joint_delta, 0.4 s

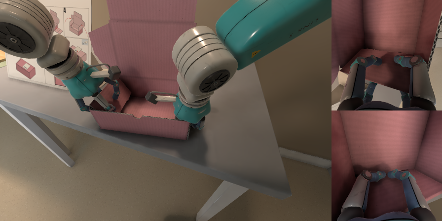R joints 84 19 -109 98 -126 64 -19, 420 -47 818, 37 -4 -93, 60 -75 27, 12, tips 0 -13 122, 12 0 122, 0 13 122, -12 0 121. L joints 52 52 -71 112 -130 63 -66, 442 179 853, 31 -20 -93, -75 -65 -11, 41, tips 0 30 122, 22 0 120, 0 -25 121, -28 0 121. Torso joints 498. Base. Head 2 44. Camera 158 4 1097, 72 3 -69, 4 -100 0

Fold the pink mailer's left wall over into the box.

R497495497495495499502488t500511494i482500490m500481489r514500492 L513465470513415591558476t500490498i486500496m500515495r515500496 B500500500
